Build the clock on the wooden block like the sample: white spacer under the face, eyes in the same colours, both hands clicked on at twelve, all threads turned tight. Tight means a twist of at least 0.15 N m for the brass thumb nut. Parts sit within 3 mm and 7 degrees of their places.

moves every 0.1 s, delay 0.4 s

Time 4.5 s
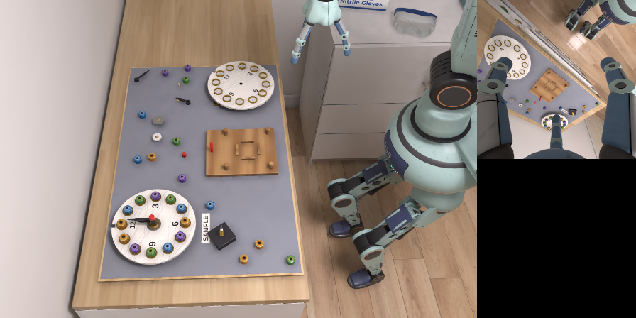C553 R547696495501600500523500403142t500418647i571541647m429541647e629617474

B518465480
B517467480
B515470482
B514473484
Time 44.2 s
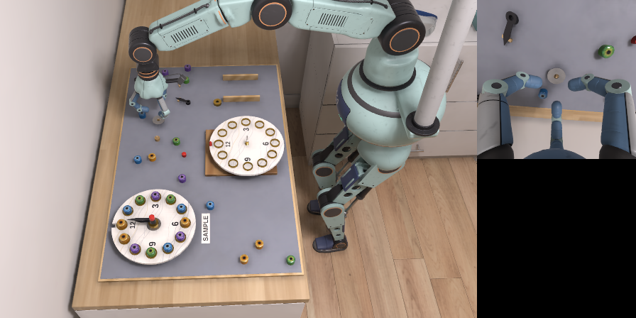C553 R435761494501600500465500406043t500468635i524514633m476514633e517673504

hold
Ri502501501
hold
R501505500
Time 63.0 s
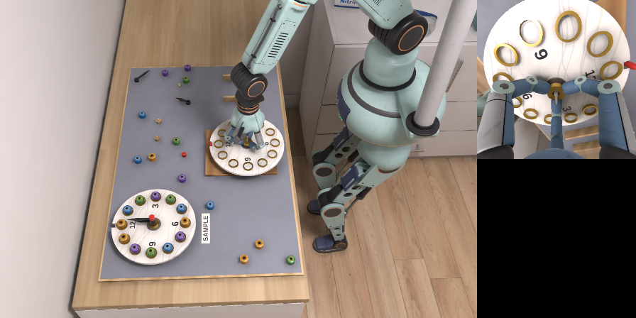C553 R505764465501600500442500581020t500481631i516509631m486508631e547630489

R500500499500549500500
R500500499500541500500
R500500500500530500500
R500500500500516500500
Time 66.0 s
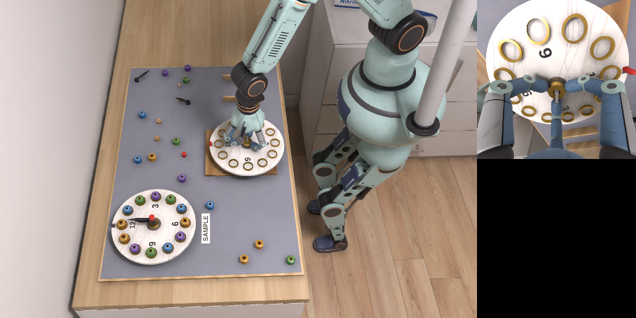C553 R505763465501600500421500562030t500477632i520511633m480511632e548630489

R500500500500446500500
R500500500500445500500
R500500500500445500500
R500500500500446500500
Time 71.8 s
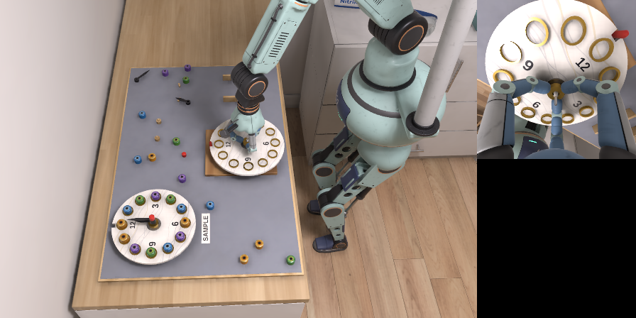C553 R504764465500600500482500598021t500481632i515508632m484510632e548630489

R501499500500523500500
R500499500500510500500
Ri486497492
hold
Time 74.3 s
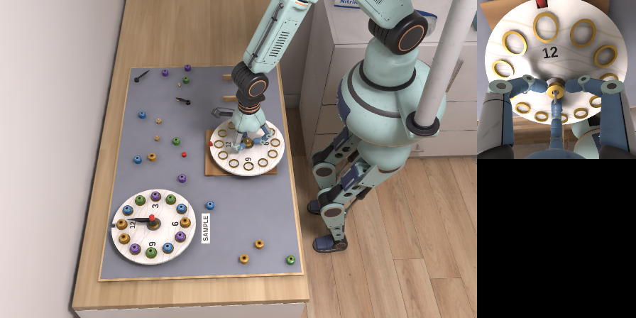C553 R505763465500600500550500586031t500476632i520512633m480512633e548629489

R499500500500445501500
R500500500500444500500
R500500500500445500500
R500500500500445500500
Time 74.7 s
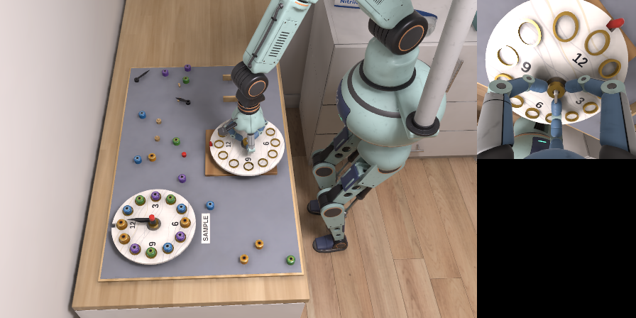C553 R505763465501600500473500596031t500476632i520512633m480512633e548629489

R500500500500446500500
R500500500500446500500
R500500500500446500500
R500500500500446500500
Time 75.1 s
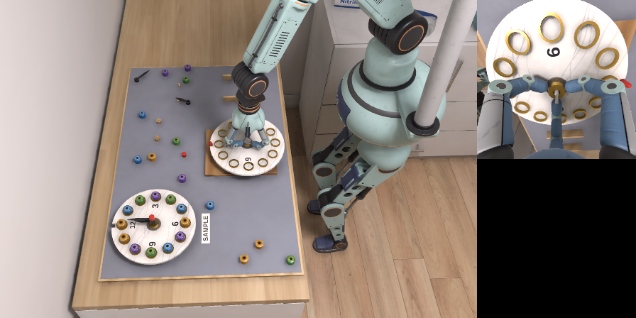C553 R505763465500600500410500545031t500476632i520512633m480512633e548629489

R500500500500446500500
R500500500500445500500
R500500500500445501500
R500500500500446501500
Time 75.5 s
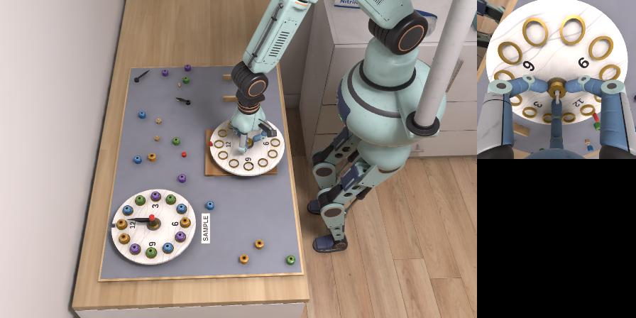C553 R505763465500600500407500464031t500476632i520512633m480512633e548629489

R500500500500446500500
R500500500501445500500
R500500500500445500500
R500500500500446500500
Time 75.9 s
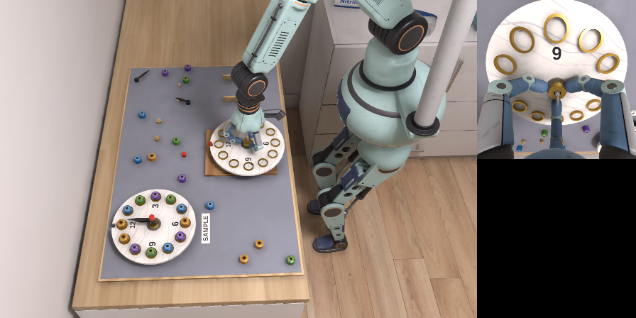C553 R505763465500600500463500407031t500476632i520512633m480512633e548629489

R500500500500445501500
R500500500500445501500
R500500500500445500500
R500500500500446500500
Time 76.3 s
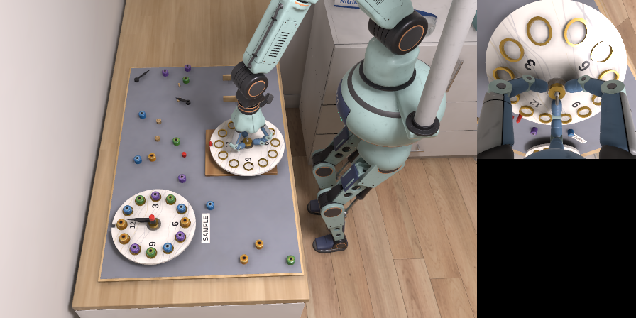C553 R505763465501600500543500410031t500476632i520512633m480512633e548629489

R500500500500452500500
R500499500500463500500
R500500500500477500500
R500500500500490501500
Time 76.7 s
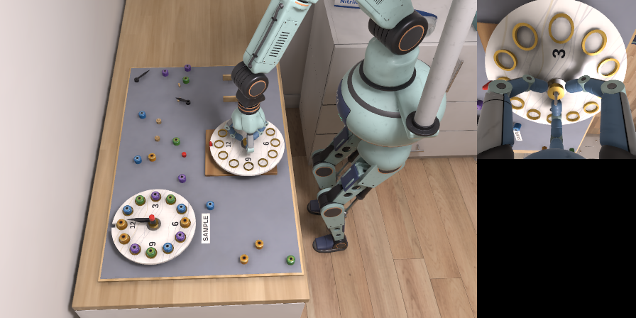C553 R505763465500600500596500471031t500476632i520512633m480512633e548629489

hold
hold
hold
hold
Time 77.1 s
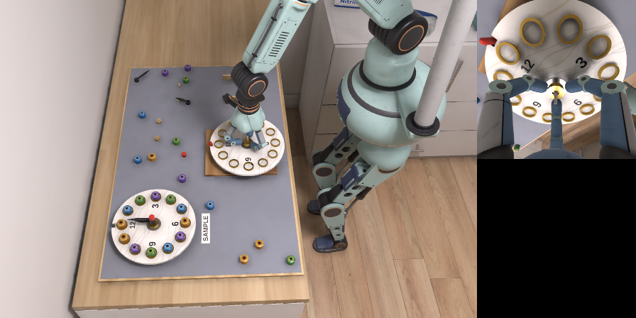C553 R505763465501600500596499527031t500476632i520512633m480512633e548629489

hold
R500501500
hold
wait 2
Rt500505501i496497500m504497500
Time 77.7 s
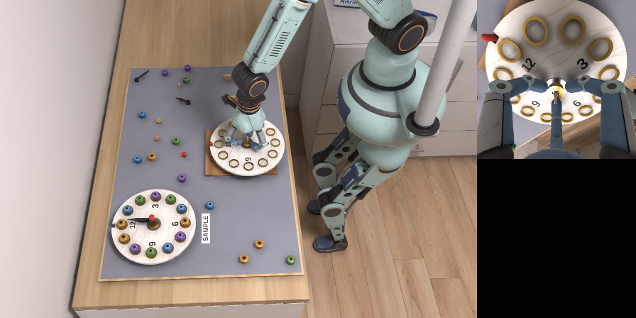C553 R505763465500600500596500529031t500476632i520512633m480512633e548629489

hold
Rt500505500i496497500m504497500
Rt500499500i496497500m500500499
Ri498499500m500500499
Rt500503498i496498497m506497497
Rt500507496i493496494m510494494
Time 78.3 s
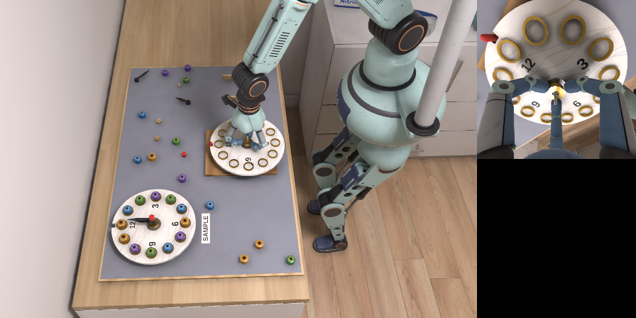C553 R505763465500600500596500529025t500480633i517510633m482510633e548629489

Rt500508496i492496494m510494494
R499500500500506500500
R499500500500517499500
R500500501500530499500t500506497
R500500501500544500500
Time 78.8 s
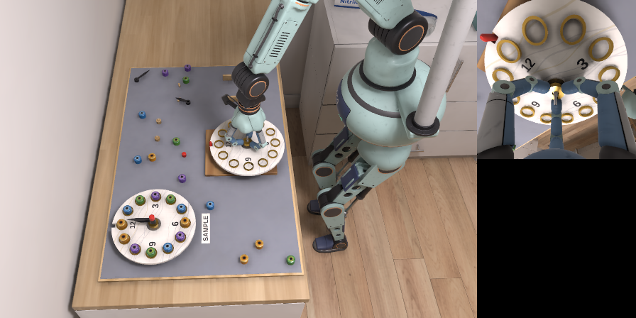C553 R505764465500600500596500529021t500480632i515508632m483510632e548629489

R500500501500552500500i492495495m509493495
R500500501500555500500t500507496i491494494m510493494
R500500501500555500500t500508495i490493493m511492492
R500500501500556500500m512491492
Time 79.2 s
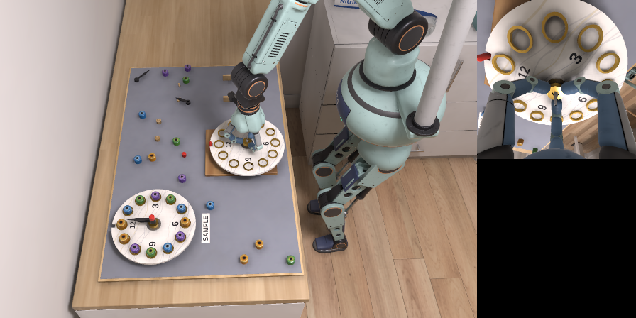C553 R505764465500600500600500495021t500481632i515509632m483510632e548630489

R499500501500555500500i489493492
R499500501500556500500
R500500501499556500500
R500500501499555500500
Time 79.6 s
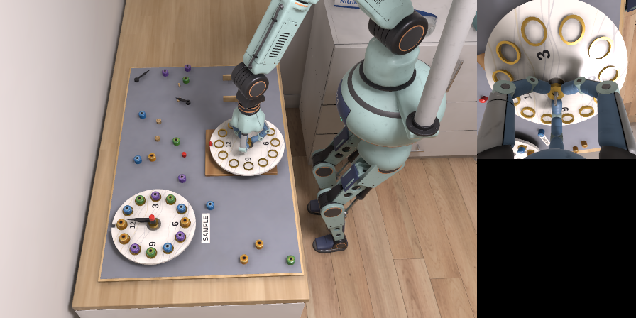C553 R505764465500600500564500424021t500481632i515509632m483510632e548630489

R500500501500556499500
R500500501500556499500
R500500501500555500500
R500500502500556500500
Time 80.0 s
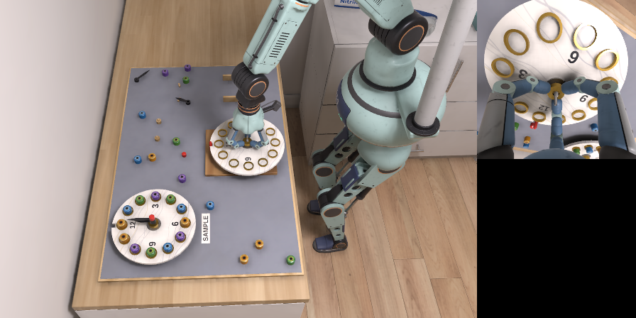C553 R505764465500600500487500401021t500481632i515508632m484510632e548630489

R501500502500555500500
R501500501500556500500
R501501501500556500500
R501500501500556500500
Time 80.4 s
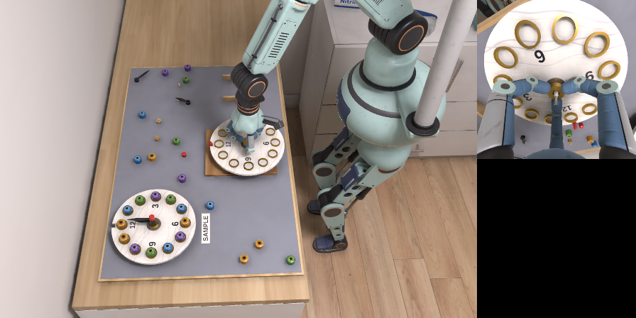C553 R505764464500600500418500443021t500481632i515508632m484510632e548630489

R501500501500555500500
R501500501500555500500
R501500501500555500500i487495492m510491492
R501500501500556500500
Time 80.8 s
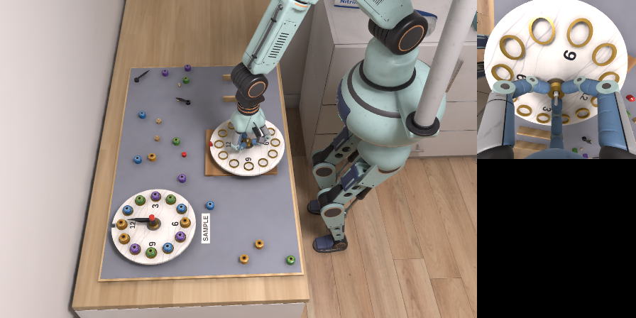C553 R505764465500600500403500523021t500481632i516508632m484510632e548630489

R501500501500556500500
R501500501500556500500
R500500501500555500500
R500500500500555500500
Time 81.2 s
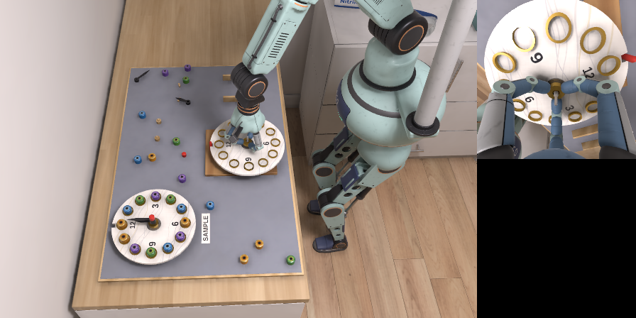C553 R505764465500600500452500588021t500481632i516508632m484509632e548630489

R500500500500548500500
R500500500500537500500
R500500500500523500500
R500500500500511500500t500507496i490495494m509493494
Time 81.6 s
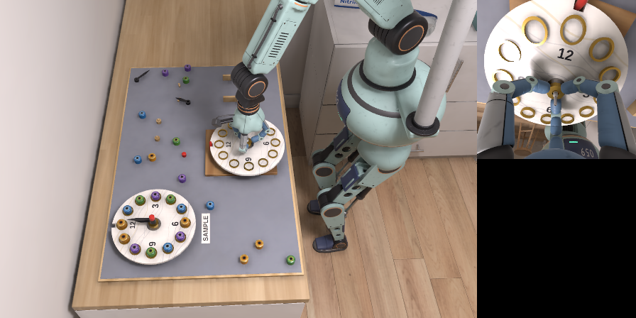C553 R505764465500600500533500594021t500480632i515508632m483508632e548630489

Rt500506497i492496495m507494495
hold
hold
Rt500503499i496498498m504497498
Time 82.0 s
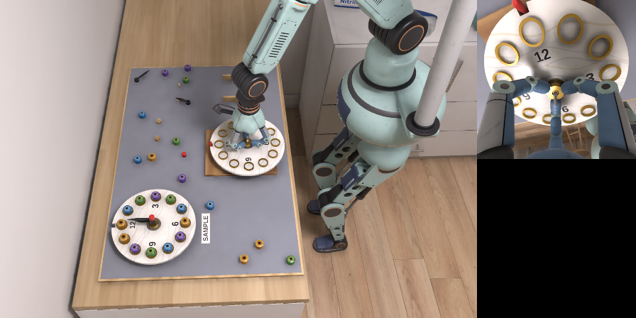C553 R505764465500600500573500568021t500480632i515508632m483508632e548630489

Rt500500499i500499500m501500500
Rt500498500i502501500m498501500
Rt500496500i504502500m497502500
Rt500497500
Ri502501500
Ri502502500
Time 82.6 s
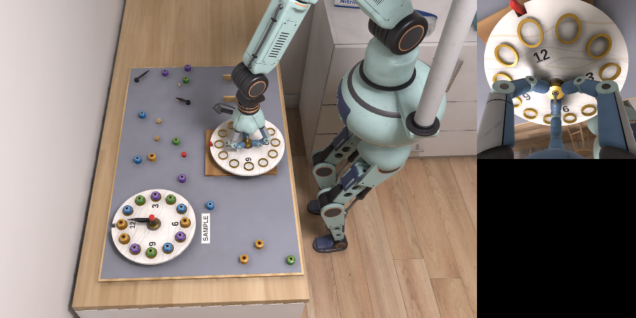C553 R505764465500600500574500568023t500479633i515508632m482509633e548630489

hold
R500500500500492500500m500501500
R500500500500479500500
R500500500500465500500t500501500
R500500500500454500500
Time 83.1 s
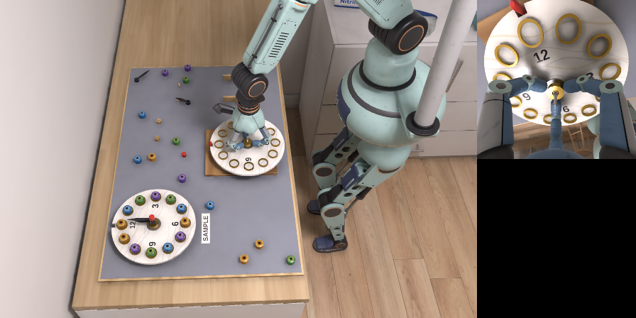C553 R505764465500600500574500568030t500476632i519510632m480511633e548630489

R500500500500448500500
R500500500500446500500
R500500500500446501500
R500500500500445501500
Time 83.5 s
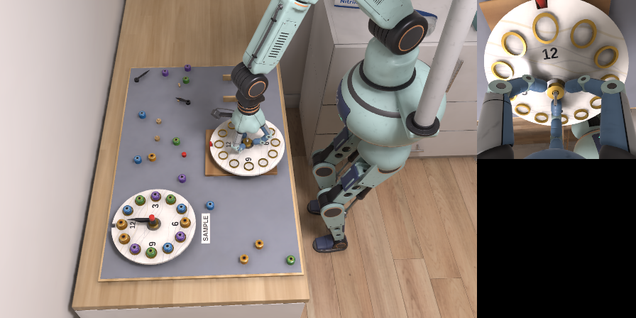C553 R505764465500600500550500587031t500476632i520512632m480512633e548630489

R500500500500445500500
R500500500500445500500
R500500500500446500500
R500500500500446500500
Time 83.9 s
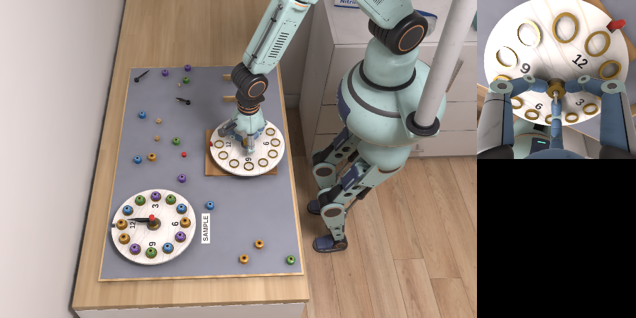C553 R505764465500600500473500596030t500477632i520512632m480512633e548630489

R500500500500446500500
R500500500500446500500
R500500500500446500500
R500500500500445501500
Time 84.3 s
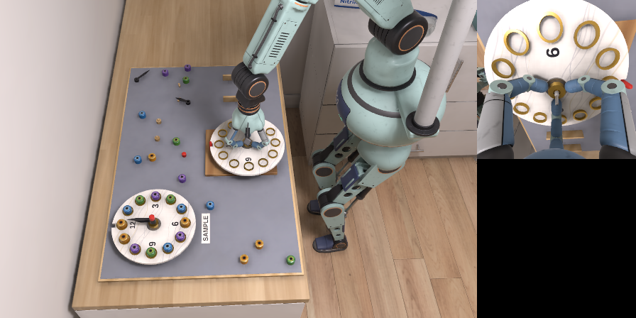C553 R505764465500600500410500544030t500477632i520512632m480512633e548630489

R500500500500446501500
R500500500501445500500
R499500500501445500500
R500500500500446500500
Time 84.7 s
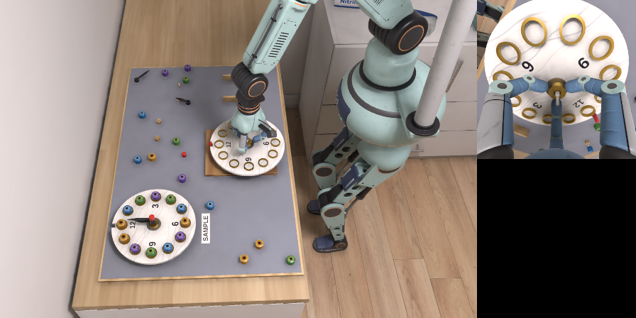C553 R505764465500600500407500464030t500477632i520512632m480512633e548630489

R500500500500446500500
R500500500500445500500
R500500500500445500500
R500500500500446500500
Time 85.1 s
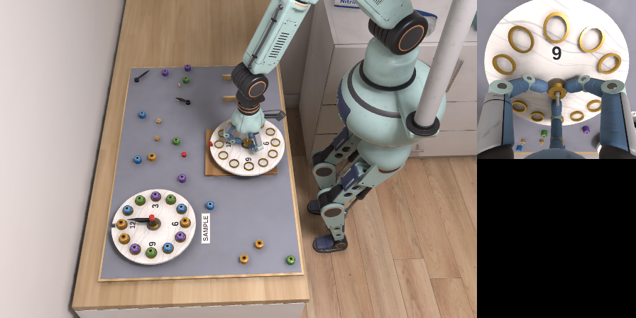C553 R505764465500600500463500407030t500477632i520512632m480512633e548630489

R500500500500445501500
R500500500500445501500
R500500500500446500500
R500500500500445500500
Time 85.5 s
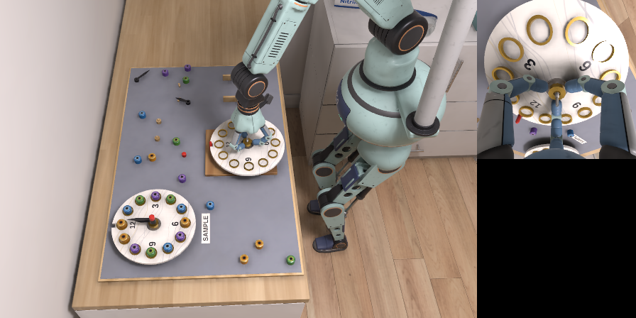C553 R505764465501600500543500410030t500477632i520512632m480512633e548630489

R500500500500452500500
R500500500500462501500
R500500500500476501500
R501500500500490500500
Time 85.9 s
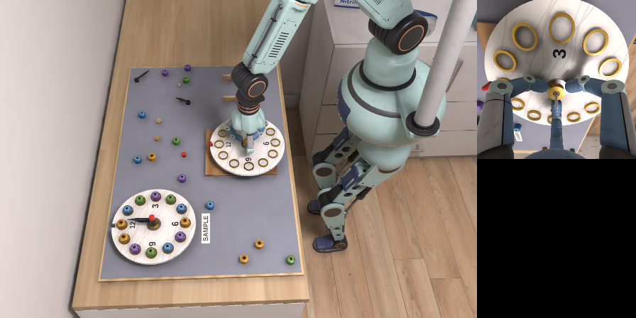C553 R505764465500600500596500471030t500477632i520512632m480512633e548630489

R500500500
hold
hold
Rt500505500i496498500m505497499
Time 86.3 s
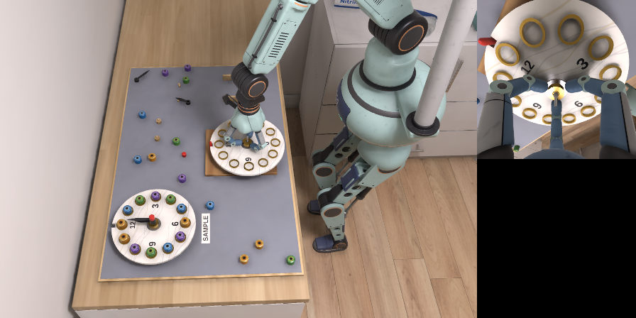C553 R505764465500600500596500527030t500477632i520512632m480512633e548630489

hold
Ri496498500m505497500
Rt500499500i496497500m499500500
Rt500499500i500499500m501499500
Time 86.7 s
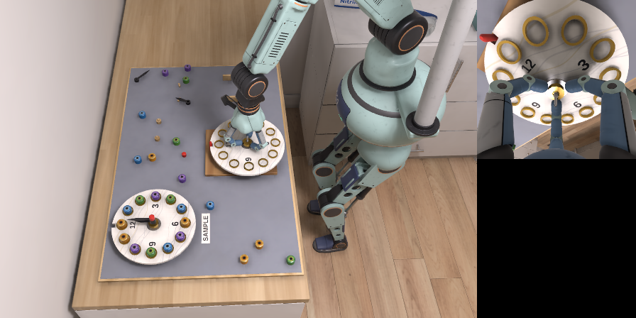C553 R505764465500600500596500529030t500477632i520512632m480512633e548630489

Rt500505497i494496496m508496495
R500500500t500510494i489494492m513492491
Ri488494492m513493491
R500500500500506500500
R500499500500517500500i489494493
R500499500500529500500m512492492
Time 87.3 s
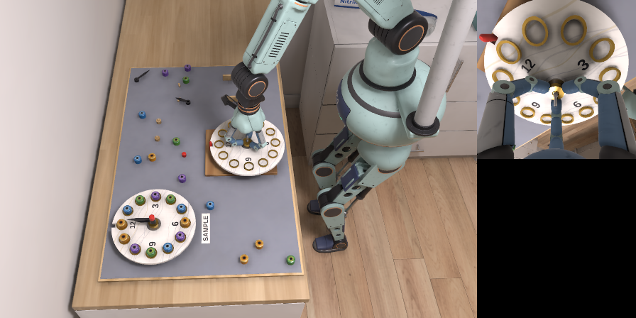C553 R505764465500600500596500529022t500481632i516509632m484509632e548630489

R500500500500542500500
R500500501500549500500i488494492m512492491
R500499501500551499500t500510494i487493491m514491490
R500500501500551499500t500511493i485492489m516490488
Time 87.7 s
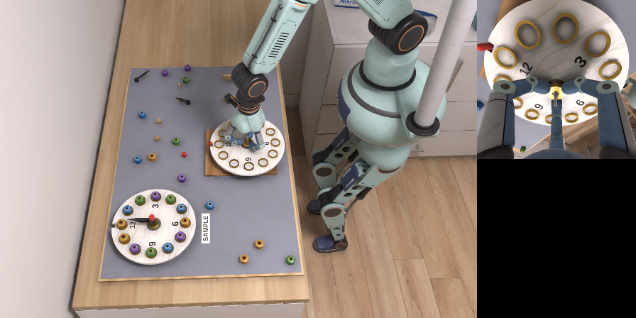C553 R505764465500600500599500512021t500481632i515509632m484510632e548630489

R500500500500552500500t500512492m517489487
R500500501500552500500i485491488
R499500501500552500500
R499500501500551499500
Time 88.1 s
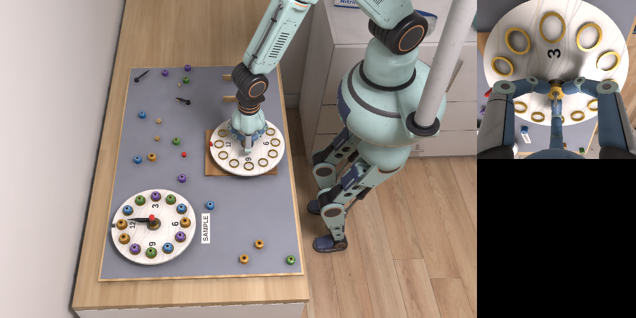C553 R505764465500600500582500443021t500481632i515509632m484510632e548630489

R499500501500552499500
R499500501500551500500
R500500501500552500500
R500500502500551500500
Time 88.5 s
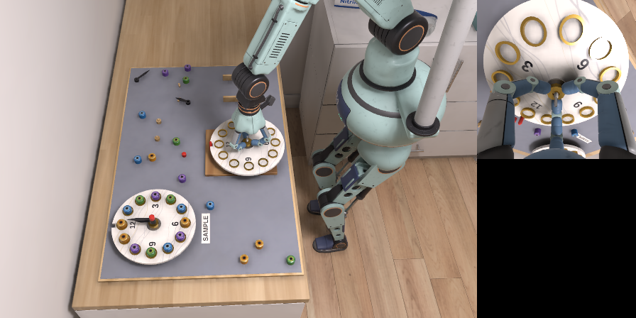C553 R505764465500600500517500402021t500482632i515509632m484510632e548630489

R500500502500552500500
R500500502500550500500
R500500502499551500500
R500500502499551500500
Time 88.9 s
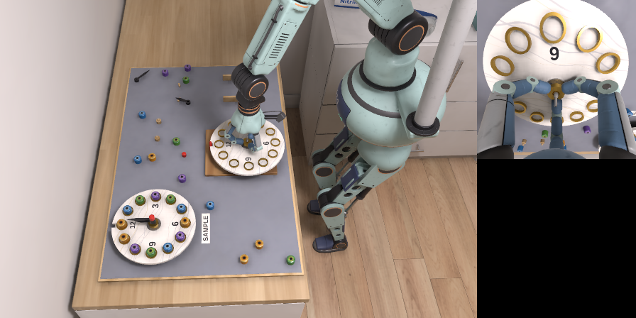C553 R505764464500600500443500418021t500482632i516509632m484510632e548630489

R500500501500552499500
R501500501500552499500i483493489m515487487
R501500501500551500500
R501500502500551500500
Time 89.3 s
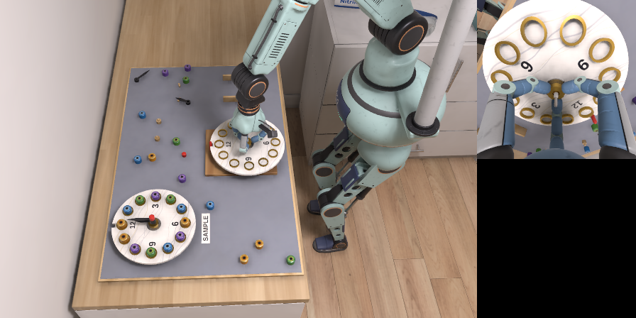C553 R505764465500600500402500480021t500481632i516508632m485510632e548630489

R501500501500551500500
R501500501500552500500
R501500501500551500500
R501500501500552500500
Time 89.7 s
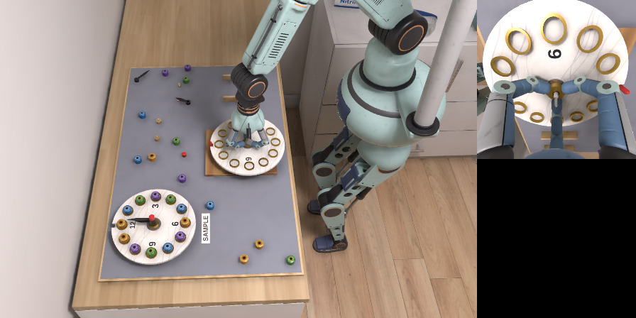C553 R505764465500600500416500554021t500481632i516508632m484510632e548630489

R501500501500551500500
R501500501500551500500
R501500501500551500500
R501500500500546500500
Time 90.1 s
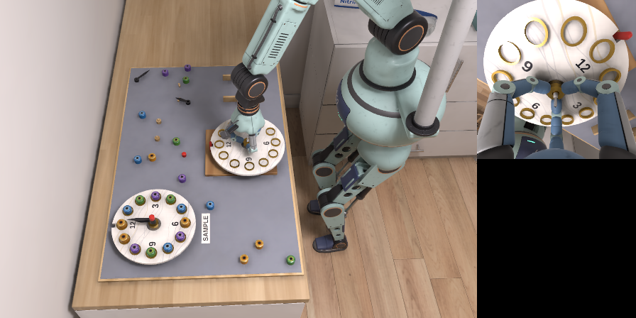C553 R505764465500600500479500598021t500481632i515508632m484509632e548630489

R501500500500536500500
R500500500500523500500
R500500500500509500500
Rt500510493i486494490m514489488
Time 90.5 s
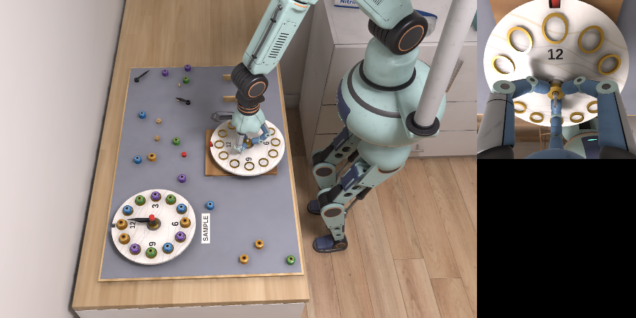C553 R505764465500600500553500585021t500481632i515508632m484509632e548630489

Rt500508495i489496493m511490491
hold
Rt500504498i494498497m506495496
Rt500501500i500499500m501500500
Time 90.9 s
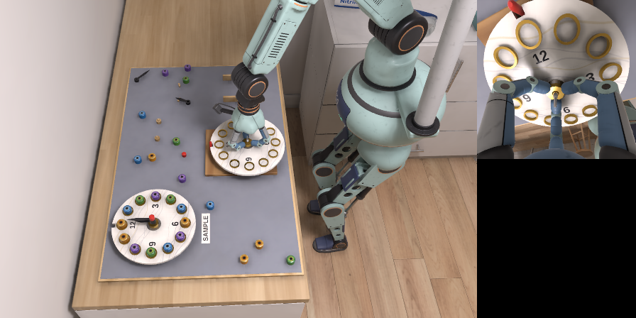C553 R505764465500600500574500567021t500481632i515509632m484509632e548630489

Rt500498500i502501500m499501500
Rt500496500i504502500m497502500
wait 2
Ri502501500m499501500
Rm499501500
R500500500500493500500
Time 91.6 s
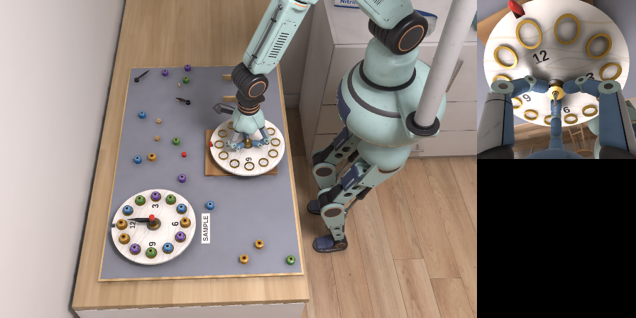C553 R505764465500600500574500567026t500478632i517510632m481510633e548630489

R500500500500480500500
R500500500500466500500
R500500500500456500500
R500500500500451500500
R500500500500450500500
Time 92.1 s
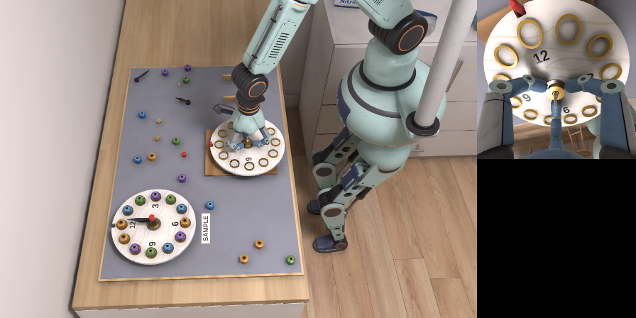C553 R505764465500600500571500570030t500476632i520511632m480511633e548630489

R500500500500449500500
R500500500500449500500
R500500500500449501500
R500500500500449501500
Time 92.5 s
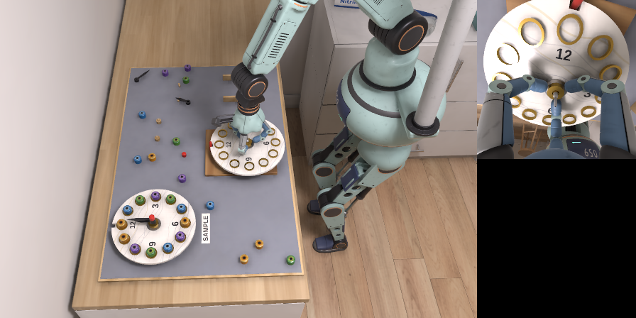C553 R505764465500600500518500598031t500476632i520511632m480511633e547630489

R500500500500449500500
R500500500500449500500
R500500500500450500500
R500500500501449500500
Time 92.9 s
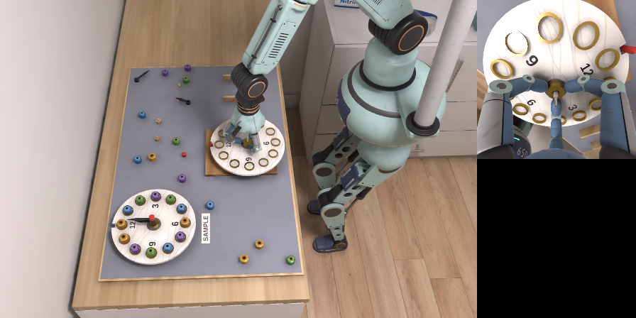C553 R505764465500600500444500583031t500476632i520511632m480511633e548630489

R500500500501449500500
R500500500500449500500
R500500500500448500500
R500500500500449500500
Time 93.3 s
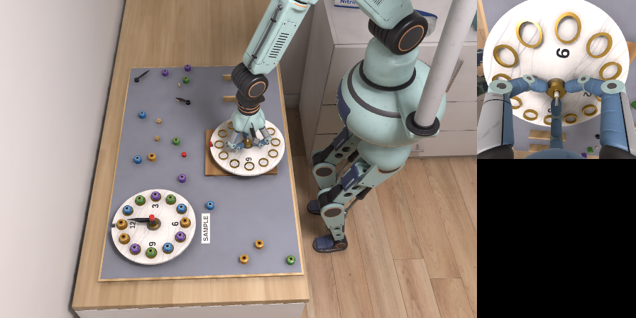C553 R505764465500600500402500521031t500476632i520511632m480511633e548630489

R500500500500449500500
R500500500500450500500
R500500500500449500500
R500500500500449500500
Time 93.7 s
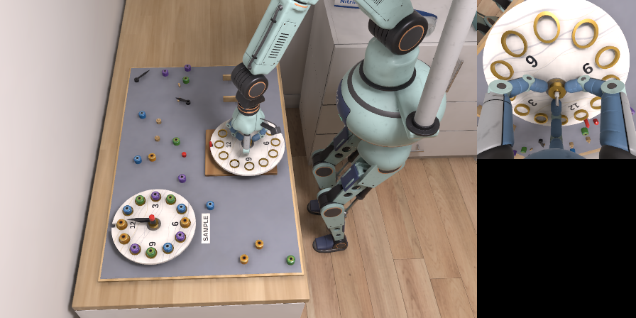C553 R505764465500600500415500447031t500476632i520511632m480511633e548630489

R500500500500449500500
R500500500500449501500
R500500500500449501500
R500500500501449500500
